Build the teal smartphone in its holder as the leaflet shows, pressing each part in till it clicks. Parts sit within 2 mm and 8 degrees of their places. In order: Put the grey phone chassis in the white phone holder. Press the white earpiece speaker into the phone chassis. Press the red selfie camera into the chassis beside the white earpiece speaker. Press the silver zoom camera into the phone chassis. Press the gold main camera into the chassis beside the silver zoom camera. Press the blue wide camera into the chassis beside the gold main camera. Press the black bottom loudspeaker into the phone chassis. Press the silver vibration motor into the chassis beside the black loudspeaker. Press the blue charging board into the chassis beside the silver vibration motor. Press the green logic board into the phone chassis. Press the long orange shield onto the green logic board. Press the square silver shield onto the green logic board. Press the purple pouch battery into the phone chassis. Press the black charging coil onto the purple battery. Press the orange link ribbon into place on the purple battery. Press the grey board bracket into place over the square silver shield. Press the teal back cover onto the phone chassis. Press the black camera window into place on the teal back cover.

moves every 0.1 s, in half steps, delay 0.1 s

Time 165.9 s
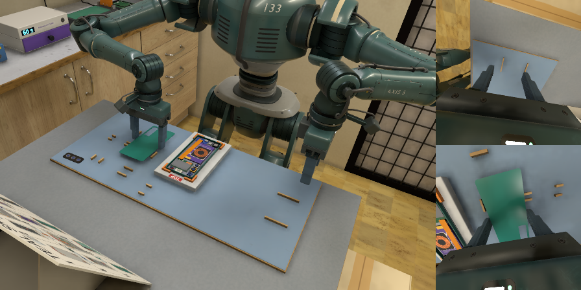C538 R463650443497600493410500544076e413599502 L559624391501600500455500411060e630577410

R500494500
R500486500
R500478500500498500500
R502472500500496500500
R505470497500486500500
R511472493500472500500
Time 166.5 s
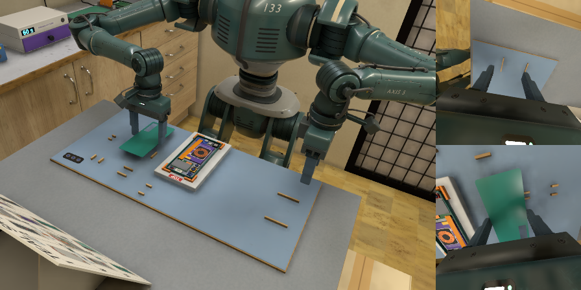C538 R463646443497600493410500543076e413598501 L559624391501600500455500411060e630577410

R520480489500450500500
R527488485498432500500
R531496484498420500500
R533500484498412500500
R533500484498410500500e510486473
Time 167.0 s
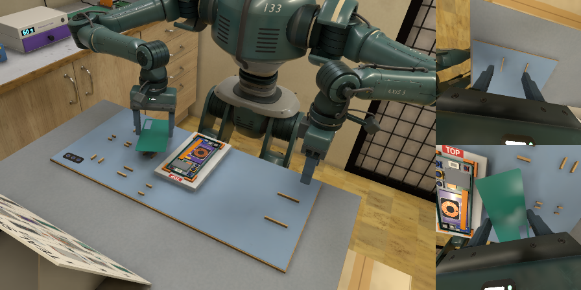C538 R469641440500600492400499492076e414595496 L559624391501600500455500411060e630577410

R533498484499410502500
R533500484499408502500
R535500483499408502500
R533500484499410502500
R533500484499410502500
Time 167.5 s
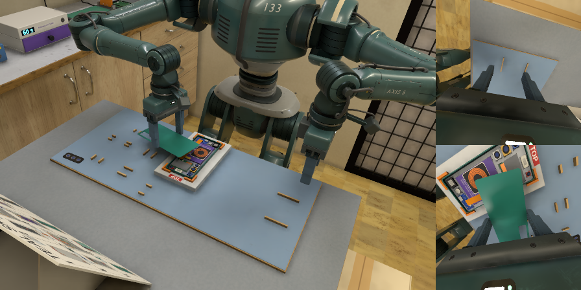C538 R479641436504600493442497418076e418593487 L559624391501600500455500411060e630577410

R534500486501410504500
R534500486499410504500
R531498484499408504500
R531500484499408506500
R531500484501410506500
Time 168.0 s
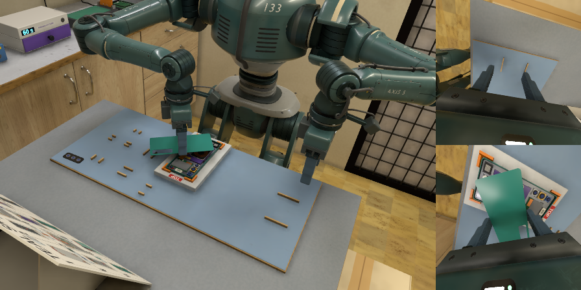C538 R488641432505600497525495403076e424591478 L559624391501600500455500411060e630577410

R531500484501414506500
R526502487499426504500
R520504489499442504500
R511508493500462502500
R505512497500482502500
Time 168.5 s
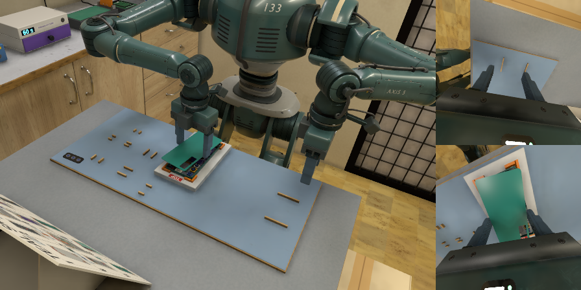C538 R495641428501600499584499446076e432588469 L559624391501600500455500411060e630577410

R502510500500494500500
R500506500
R500504500
hold
hold
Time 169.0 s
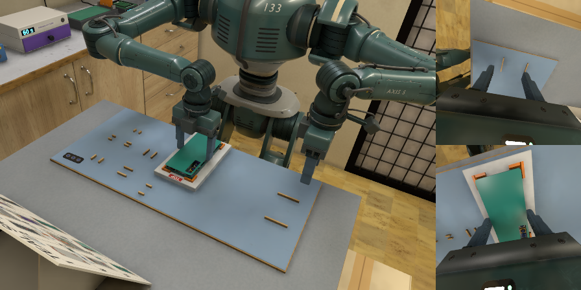C538 R496644427500600499588499453076e433589469 L559624391501600500455500411060e630577410

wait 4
R498502500500498500500
R498504500
R500506500
R500506500
R500504500
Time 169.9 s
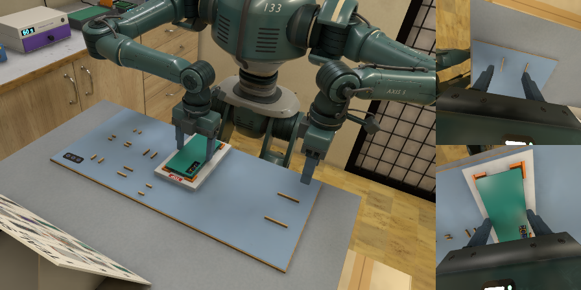C538 R496644427500600499589499454076e433589469 L559624391501600500455500411060e631577410

R500502500500500500514
R500500500500500500506
R500500500
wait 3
R500498500
R500494500
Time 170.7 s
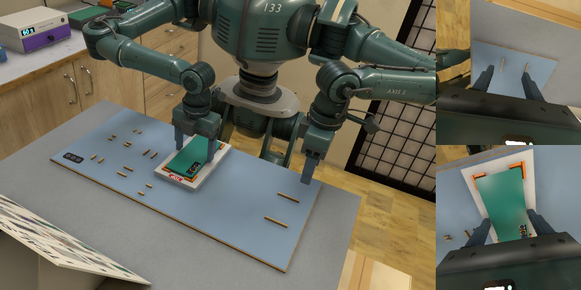C538 R496645427500600499589499454082e433590469 L559624391501600500455500411060e631577410

hold
R500498500500500500473
hold
R500500502
hold
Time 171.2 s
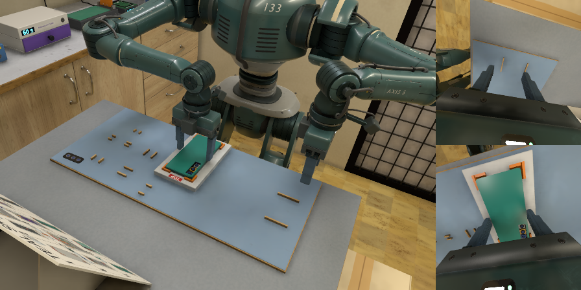C538 R496644427500600499589499454071e433589469 L559624391501600500455500411060e630577410

hold
R500504500
R500506500
R500508500
R500508500
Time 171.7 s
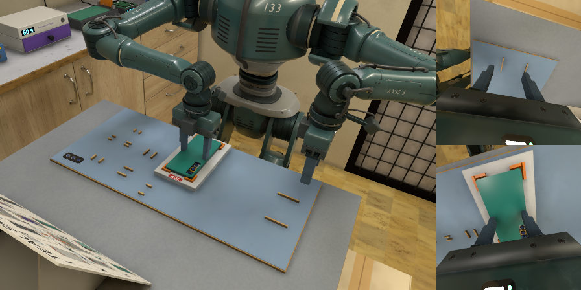C538 R496645428500600499589499454055e433589469 L559624391501600500455500411060e630577410

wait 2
R500502500 L500500500
R500496500
R498490500
R496484499500500500509
R481486498
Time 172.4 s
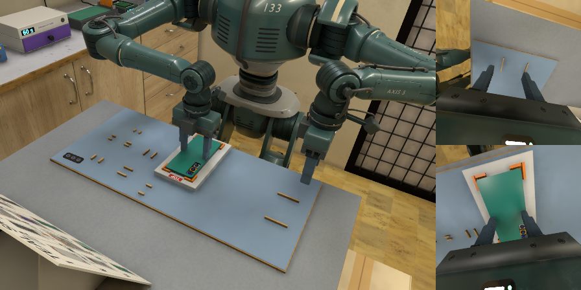C538 R496644428500600499589499454055e432589469 L559624391501600500455500411060e631577410

R463492499
R435498497
R410500495500498500500
R392500496
R384500496500498500500
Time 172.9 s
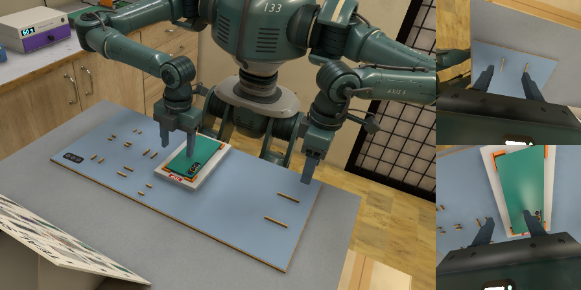C538 R482642427500600499589499454064e425587476 L559624391501600500455500411060e631577410

R380500497500498500500
R380500497500498500500
R381500494500498502500
R381502494500498502500
R384504496
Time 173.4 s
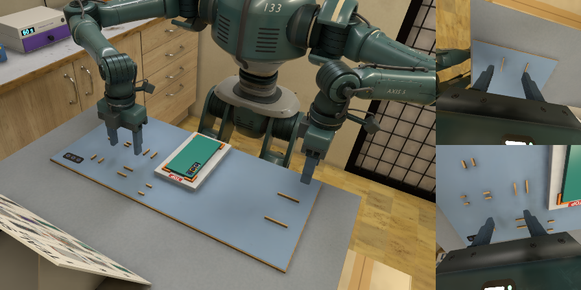C538 R449642425500600499590499456064e414585492 L559624391501600500455500411060e631577410

R386508497500498500500
R403512497
R423516496499498502500
R452518497
R477518499
